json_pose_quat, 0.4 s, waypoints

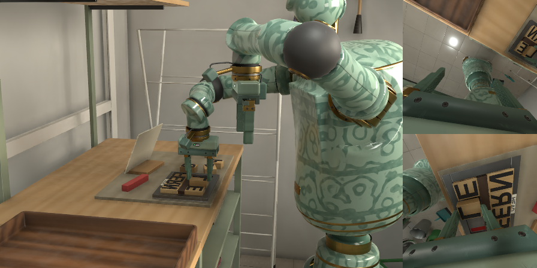R 422 -94 61, -3 -13 -99, 97 -24 0, 50. L 333 185 254, 0 0 -100, 0 -100 0, 110. Camera 485 1246 494, -5 -97 -22, -100 5 0
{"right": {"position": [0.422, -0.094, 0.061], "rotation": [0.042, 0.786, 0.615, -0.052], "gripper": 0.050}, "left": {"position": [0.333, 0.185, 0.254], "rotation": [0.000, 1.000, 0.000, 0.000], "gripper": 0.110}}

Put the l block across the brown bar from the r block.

{"right": {"position": [0.427, -0.093, 0.055], "gripper": 0.042}}
